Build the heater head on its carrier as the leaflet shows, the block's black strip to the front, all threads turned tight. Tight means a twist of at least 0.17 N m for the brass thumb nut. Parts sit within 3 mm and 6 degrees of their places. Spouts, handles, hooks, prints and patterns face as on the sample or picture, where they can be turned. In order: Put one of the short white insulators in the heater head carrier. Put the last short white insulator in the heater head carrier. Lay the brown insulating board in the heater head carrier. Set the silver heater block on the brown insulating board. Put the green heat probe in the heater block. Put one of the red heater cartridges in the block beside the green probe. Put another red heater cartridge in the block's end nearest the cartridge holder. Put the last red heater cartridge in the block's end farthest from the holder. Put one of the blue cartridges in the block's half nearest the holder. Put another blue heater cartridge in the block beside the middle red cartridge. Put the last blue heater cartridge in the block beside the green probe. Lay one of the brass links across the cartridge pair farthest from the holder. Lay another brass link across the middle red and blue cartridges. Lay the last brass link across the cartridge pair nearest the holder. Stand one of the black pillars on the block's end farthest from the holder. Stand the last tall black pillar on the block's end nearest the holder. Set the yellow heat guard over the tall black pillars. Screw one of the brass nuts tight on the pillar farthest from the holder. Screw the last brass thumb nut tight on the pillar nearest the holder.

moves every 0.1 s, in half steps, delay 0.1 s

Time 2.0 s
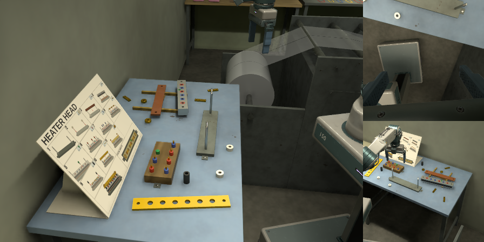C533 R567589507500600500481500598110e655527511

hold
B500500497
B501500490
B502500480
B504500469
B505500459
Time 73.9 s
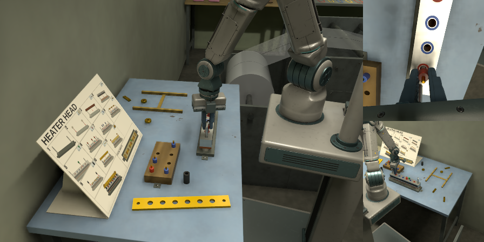C533 R524657482500600500599500512014e562522459

hold
hold
hold
hold
R500500500500500500510
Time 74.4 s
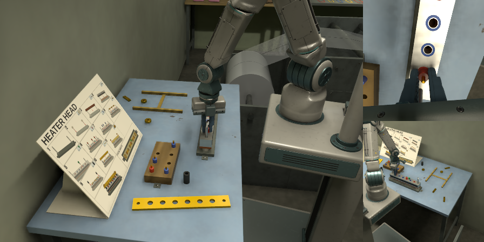C533 R524659482500600500599500512014e560523459

R500500500500500500508
hold
hold
R500490500
R500476500
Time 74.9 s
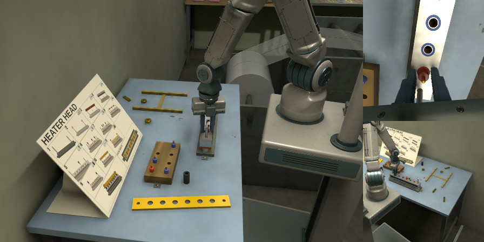C533 R524659482500600500599500512022e560523459

R500450500
R499422497e571466498
R488410488e579466499
R470414474e562476499
R450438459e529496484
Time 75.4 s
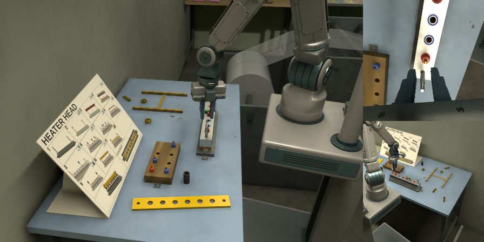C533 R523644481500600500599500512022e574516459

R433468443e492516464
R425498432e464532447
R421518431e449542443
R424530434e443550445
R424538434
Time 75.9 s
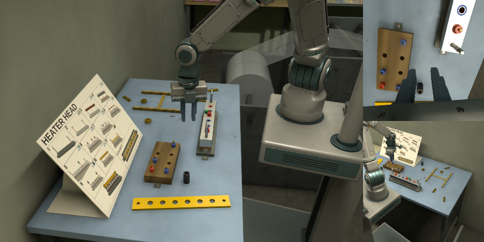C533 R507637467500600501599500511022e571521450

R427540433499500502503
R426542435
R429544437
R429550438
R439552445
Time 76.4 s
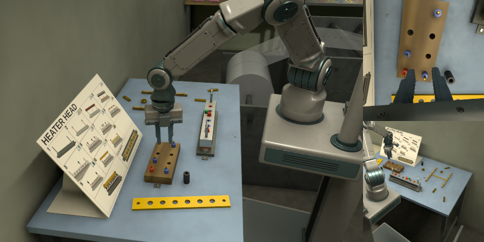C533 R487648450500600501599500512025e557536438

R450554459
R470546474
R485534489
R496518498
hold
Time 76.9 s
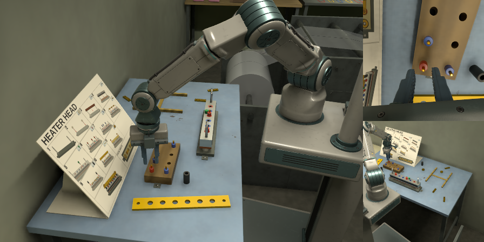C533 R476661440500600501599500511025e547549432

hold
hold
hold
R500510500
R500522500498500499500
R500532500e488522493
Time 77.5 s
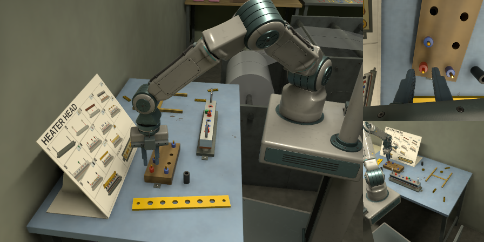C533 R476663440500600500599500512025e547550432

R499534502e489524491
R500528500e490518493
R500516500e492510499
R499508502e496504500
Re497502501
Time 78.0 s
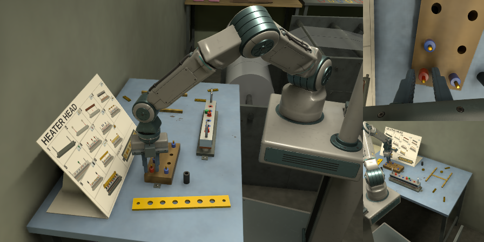C533 R476669440500600500599500512025e544554431

hold
R500498500500500500475
hold
hold
hold
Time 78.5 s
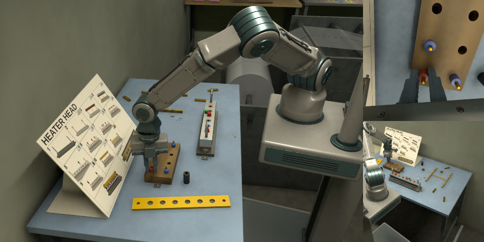C533 R476669440500600500599500512014e544555431

R502500501
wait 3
R500482500
R500462500
R503432503
R506410511
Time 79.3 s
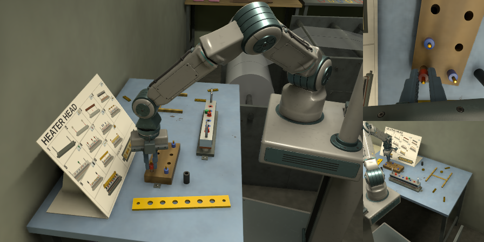C533 R476664440500600500599500512014e545552432

R517404527
R529414548501500498500
R542434569
R549454582
R555476589e529454539
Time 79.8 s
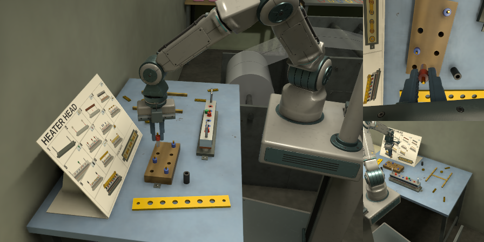C533 R482644449500600500599500512014e555537439

R556490592e524462539
R556496592e519466541
R556498592e516468544
R558500593
R558502593
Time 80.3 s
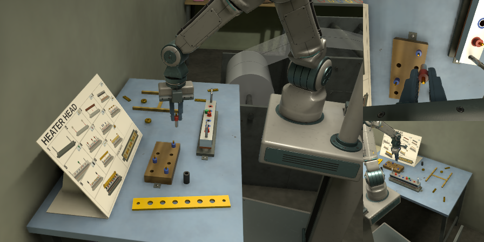C533 R498641475500600500599500511014e561526450

R558502593
R556500592
R556500592
R558500593
R557502595
